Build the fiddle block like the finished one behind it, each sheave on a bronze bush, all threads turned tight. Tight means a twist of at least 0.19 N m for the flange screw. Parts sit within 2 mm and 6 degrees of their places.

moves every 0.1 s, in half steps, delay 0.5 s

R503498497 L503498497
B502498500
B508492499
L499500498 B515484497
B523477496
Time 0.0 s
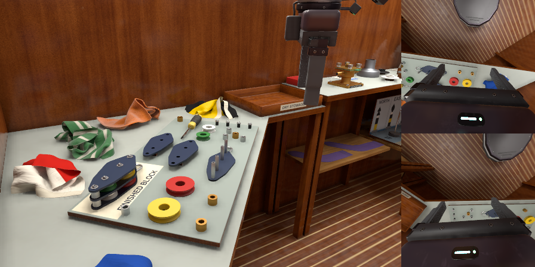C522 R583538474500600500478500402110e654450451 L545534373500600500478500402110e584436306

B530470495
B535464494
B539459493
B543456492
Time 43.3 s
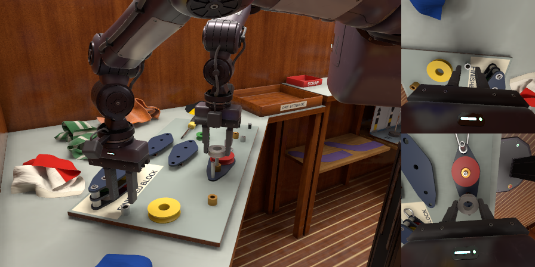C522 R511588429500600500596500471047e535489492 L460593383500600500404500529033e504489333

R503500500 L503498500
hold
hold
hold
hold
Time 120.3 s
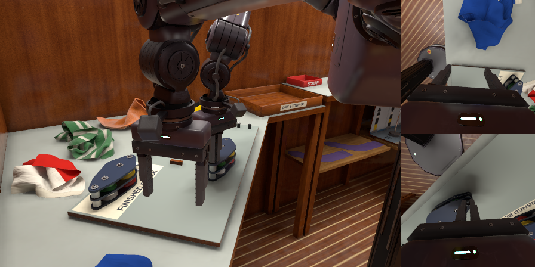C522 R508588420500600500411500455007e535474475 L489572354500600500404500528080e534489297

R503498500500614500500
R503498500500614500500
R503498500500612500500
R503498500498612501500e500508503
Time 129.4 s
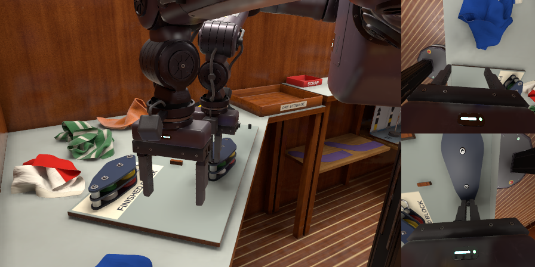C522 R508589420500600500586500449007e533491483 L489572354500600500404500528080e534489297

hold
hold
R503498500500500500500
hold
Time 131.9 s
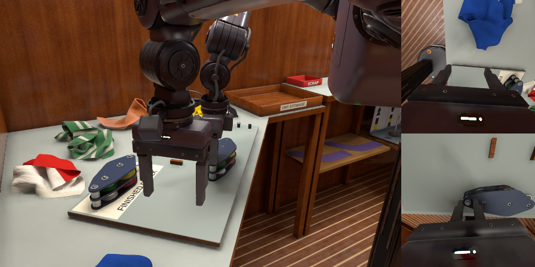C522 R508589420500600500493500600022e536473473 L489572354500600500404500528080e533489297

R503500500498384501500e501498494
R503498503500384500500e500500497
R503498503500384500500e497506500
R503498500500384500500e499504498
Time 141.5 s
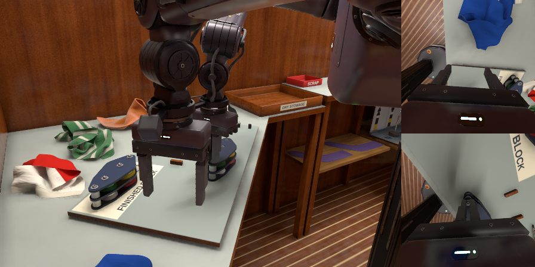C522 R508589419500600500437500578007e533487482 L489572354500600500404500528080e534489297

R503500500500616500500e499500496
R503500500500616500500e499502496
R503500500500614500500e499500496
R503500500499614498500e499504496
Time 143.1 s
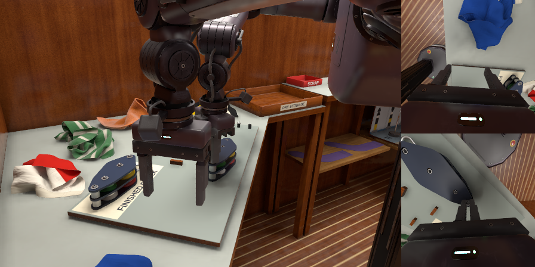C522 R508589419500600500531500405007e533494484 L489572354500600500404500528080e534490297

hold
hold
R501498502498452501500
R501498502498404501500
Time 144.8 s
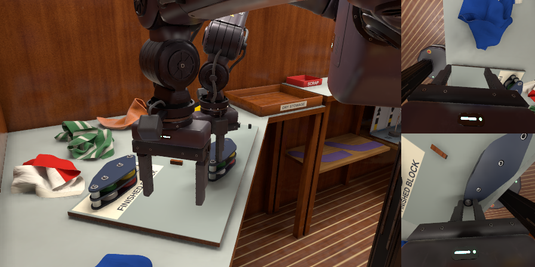C522 R508589419500600500581500559022e534477476 L489572354500600500404500528080e534489297

R503500500498388501500e498506501
R504500502498388501500e500500497
R503498503500386500500e499500496
R503498500500388500500e497506500
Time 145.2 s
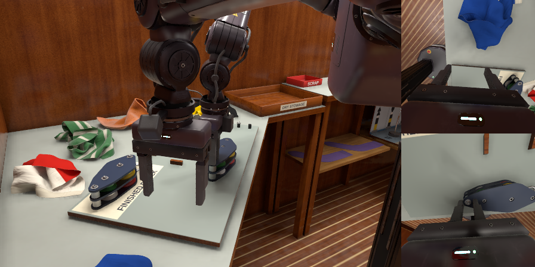C522 R508589419500600500508500600022e535473473 L489572354500600500404500528080e534489297

R503500500500388500500e497508500
R501498502500388500500e500500497
R501498502498388501500e501498494
R504498502498386501500e500500500
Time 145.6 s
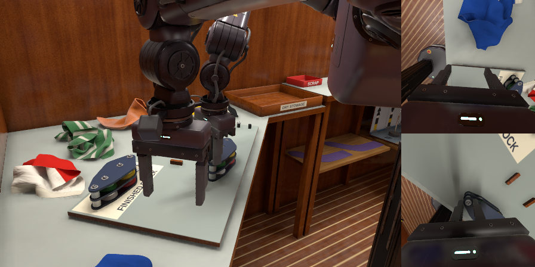C522 R508589420500600500422500563022e536473473 L489572354500600500404500528080e534489297

R504498502500386500500e497506500
R503498500500388500500e499500493
R503500500500396500478
R503500500501434502500
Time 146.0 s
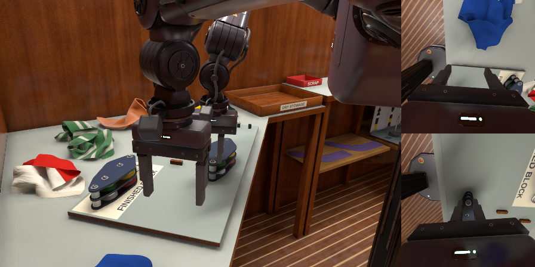C522 R508589419500600500400500493022e536473473 L489572354500600500404500528080e534489297

hold
R503498503
hold
hold
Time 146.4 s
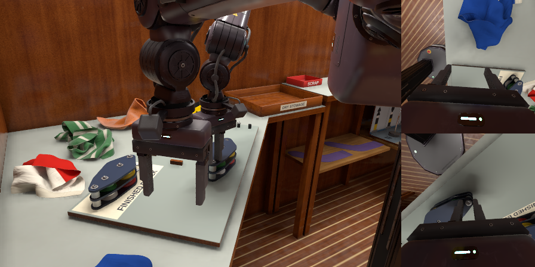C522 R508589419500600500440500420022e536471471 L489572354500600500404500528080e534489297

R503498503500500500500
hold
hold
hold
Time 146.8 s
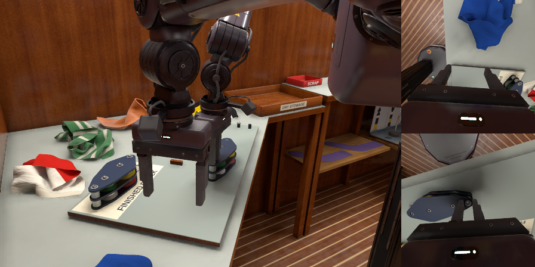C522 R508589419500600500456500410008e536470471 L489572354500600500404500528080e534489297

R501498502500546500500
R501498502500594500500
R503498500498610501500
R504498502498612501500
R504498502499610498500
R504498502499610498500
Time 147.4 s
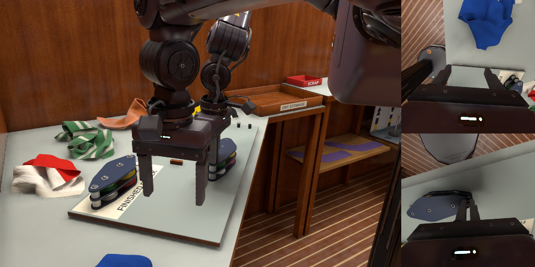C522 R508589419500600500452500412007e536472472 L489572354500600500404500528080e533489297

R503498500500612500500
R503498500500612500500
R503498500500610500500
R503498500500610500500
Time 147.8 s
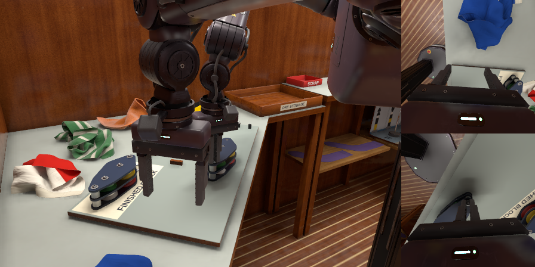C522 R508589419500600500401500487007e534480478 L489572354500600500404500528080e534489297

R503498500500610500500e498528507
R503498500500612500500e499510498
R503498500500612500500e500504503
R503498500500610500500e500498500
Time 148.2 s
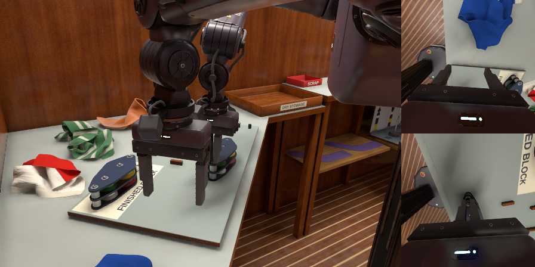C522 R508589419500600500419500558007e533488482 L489572354500600500404500528080e534489297

R503498500500610500500e499500496
R502498499500612500500e499504498
R502498499500612500500e499498496
R502498499500610500500e499500496
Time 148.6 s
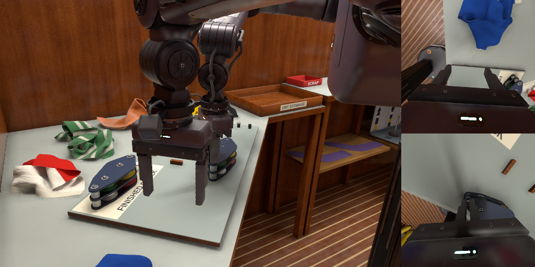C522 R508589420500600500490500600007e533492483 L489572354500600500404500528080e534489297

R502498499500610500500e499498496
R503498500498612501500e500496497
R503498500498612501500e500498497
R503498500500612500500e499510498
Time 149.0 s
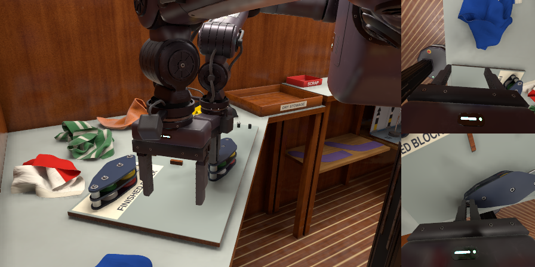C522 R508589420500600500569500573007e533491483 L489572354500600500404500528080e534489297

R503498500500610500500e499506498
R503498500500610500500e499500496
R501498502500612500500e500500500
R501498502498604501515
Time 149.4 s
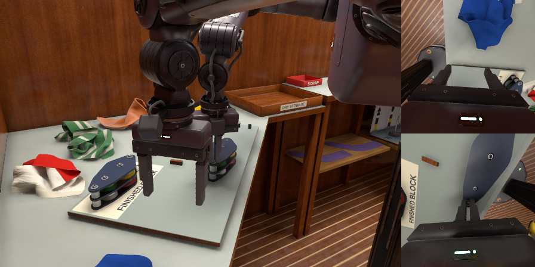C522 R508589420500600500600500496007e533491483 L489572354500600500404500528080e534489297

R501498502498564501500
R501498502500522500500
R501498502500504500500
hold
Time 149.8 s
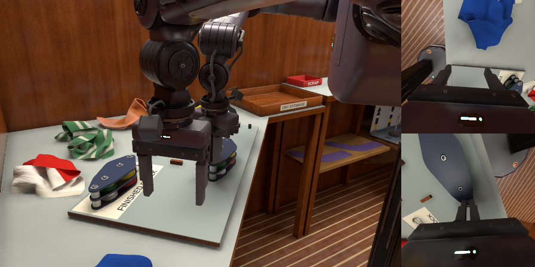C522 R508589419500600500563500423007e533491483 L489572354500600500404500528080e534489297

hold
R504498502
hold
hold
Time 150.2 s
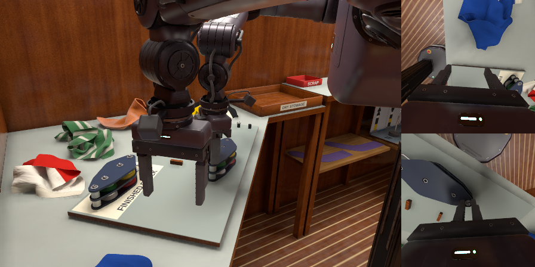C522 R508589420500600500529500404022e533494484 L489572354500600500404500528080e534489297

hold
R506478513500492500500e503474507
R510458531500480500491e511444520
R520468563500464500500e521448548
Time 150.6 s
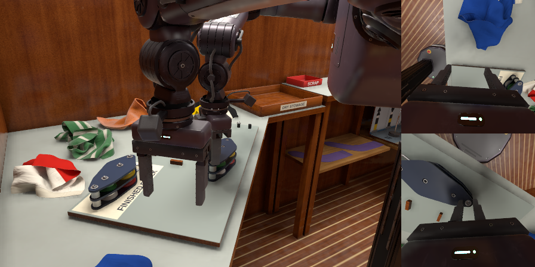C522 R508589419500600500529500404022e533494484 L489572354500600500404500528080e534489297

R530488591500450500500e531466573
R533498604500446500500e540474584
R533500607500446500500e546476582
R532498606500448500500e552478576
R533498604500448500500e559482576
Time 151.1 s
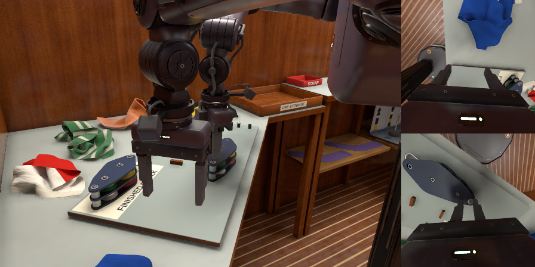C522 R509584424500600500539500408022e535485490 L489572354500600500404500528080e534489297

R533500604500448500500e565488574
R532500606502450499500e567484564
R532500606502450499500e572490560
R532498606500450500500e584516568
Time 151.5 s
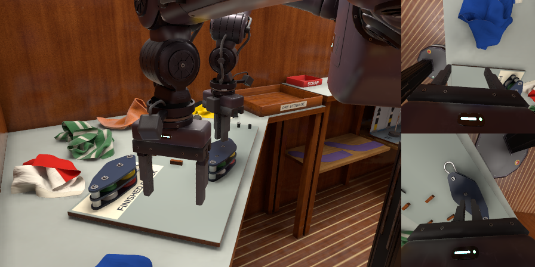C522 R516583447500600500572500431013e546479509 L489572354500600500404500528080e534489297

R532498606500448500500e591540571
R533500607501448502500
R533500607501450502500
R533502604500450500500e588530532
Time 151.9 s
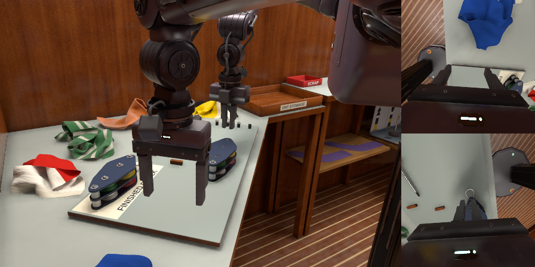C522 R523583470500600500593500464013e562476525 L489572354500600500404500528080e534489297

R532510600502448499500
R527522591503448500500
R517540559501464502500e533536509
R507552525500482500500e504540505
